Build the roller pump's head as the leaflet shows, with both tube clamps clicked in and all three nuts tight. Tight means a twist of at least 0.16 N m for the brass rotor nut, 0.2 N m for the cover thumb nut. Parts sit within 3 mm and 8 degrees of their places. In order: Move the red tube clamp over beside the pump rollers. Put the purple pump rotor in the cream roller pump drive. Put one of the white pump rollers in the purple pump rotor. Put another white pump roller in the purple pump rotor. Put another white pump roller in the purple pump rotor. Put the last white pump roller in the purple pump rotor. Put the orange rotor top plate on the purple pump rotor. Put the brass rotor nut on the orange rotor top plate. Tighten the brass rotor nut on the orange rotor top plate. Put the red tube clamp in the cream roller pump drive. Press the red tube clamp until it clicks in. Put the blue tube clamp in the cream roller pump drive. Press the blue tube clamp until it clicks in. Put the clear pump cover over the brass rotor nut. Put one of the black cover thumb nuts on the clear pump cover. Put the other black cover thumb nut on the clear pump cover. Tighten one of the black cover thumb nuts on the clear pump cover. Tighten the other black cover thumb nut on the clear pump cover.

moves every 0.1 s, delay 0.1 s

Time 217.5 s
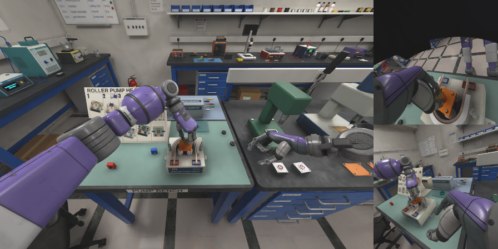C541 R559591312432571482474500597026t515518624i515575625m506544574r490540566e624547229 L499605342501600500425501566012t517469624i523437627m505448623r490457555e442558300 E500541

hold
Lt497472489m500501500
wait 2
L500500500500500500500
hold
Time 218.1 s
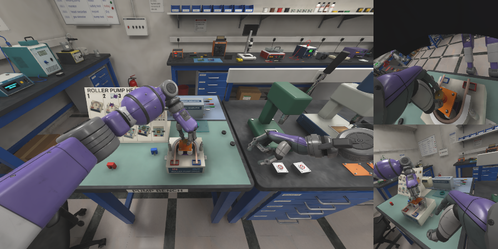C541 R559591312432571482474500597026t515518624i515575625m506544574r490540566e624547229 L499605342502600500422501563012t517469624i524437627m506448624r490457555e442558300 E500541

hold
Lt508478492i495527489m500504499
L496500500t511482493i497520493m499511494
hold
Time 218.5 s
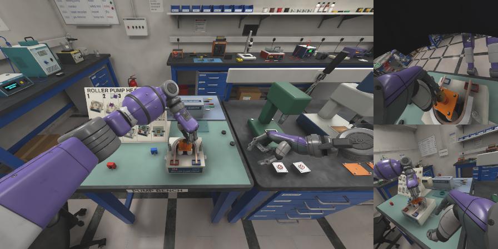C541 R559591313431571482474500597026t515518624i515575625m506544574r490540566e624547230 L500605342503600500423502564000t508454619i524442625m506445625r490457555e443558300 E500541

Li495517494m499516492
hold
Lt508491496i496516494m501514493r500500501
Lt507503501i498506497m502505496r500501504
